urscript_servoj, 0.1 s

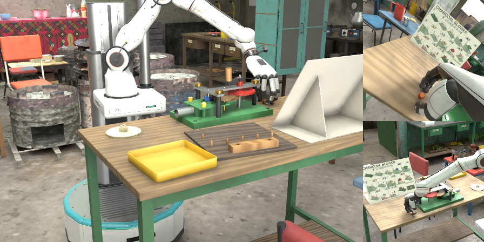R joints -64 31 93 -60 51 74, 437 559 -3, 0 -1 -100, 99 14 0, 41, tips 21 35 176, 33 100 178, 9 95 178, -14 57 93, -30 56 84. Torso joints 405. Base. Camera 1936 -417 440, -89 34 -29, 36 93 -1
servoj([-1.1255, 0.5329, 1.6311, -1.0454, 0.8949, 1.2901])
rq_move(177)
set_thumb([0.021, 0.035, 0.176])
set_index([0.033, 0.100, 0.178])
set_middle([0.009, 0.095, 0.178])
set_ring([-0.014, 0.057, 0.093])
set_little([-0.030, 0.056, 0.084])
set_torso([0.405])
set_base([0.000, 0.000, 0.0000])

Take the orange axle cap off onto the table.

servoj([-1.1263, 0.5348, 1.6326, -1.0474, 0.8940, 1.2937])
rq_move(187)
set_thumb([0.021, 0.039, 0.177])
set_index([0.033, 0.097, 0.179])
set_middle([0.009, 0.094, 0.178])
set_ring([-0.014, 0.057, 0.094])
set_little([-0.030, 0.056, 0.085])
